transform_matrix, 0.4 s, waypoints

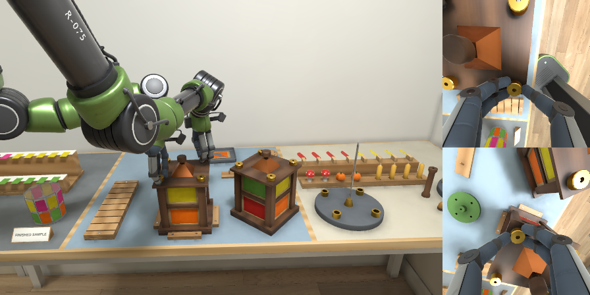R 588 -14 194, -2 -5 -100, -37 -93 5, 17, tips 0 -17 144, 12 17 146, -12 16 146. L 421 -4 193, 4 4 -100, -80 -60 -6, 17, tips 0 17 144, 12 -17 146, -12 -17 146. Base. Camera -33 -633 624, 69 60 -42, 64 -77 -4
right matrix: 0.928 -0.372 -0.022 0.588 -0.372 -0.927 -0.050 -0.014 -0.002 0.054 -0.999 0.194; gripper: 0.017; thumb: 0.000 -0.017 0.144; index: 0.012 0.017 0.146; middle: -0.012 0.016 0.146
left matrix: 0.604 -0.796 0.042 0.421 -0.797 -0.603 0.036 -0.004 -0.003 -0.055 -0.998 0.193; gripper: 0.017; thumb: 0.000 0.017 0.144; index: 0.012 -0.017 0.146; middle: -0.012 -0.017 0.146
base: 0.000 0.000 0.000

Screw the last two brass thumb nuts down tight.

right matrix: 0.857 0.515 0.020 0.586 0.515 -0.856 -0.042 -0.013 -0.004 0.046 -0.999 0.197; gripper: 0.023; thumb: 0.000 -0.020 0.144; index: 0.012 0.020 0.147; middle: -0.012 0.019 0.146
left matrix: 1.000 0.000 -0.002 0.422 0.000 -0.999 0.047 -0.005 -0.002 -0.047 -0.999 0.196; gripper: 0.023; thumb: 0.000 0.019 0.144; index: 0.012 -0.021 0.146; middle: -0.012 -0.021 0.146
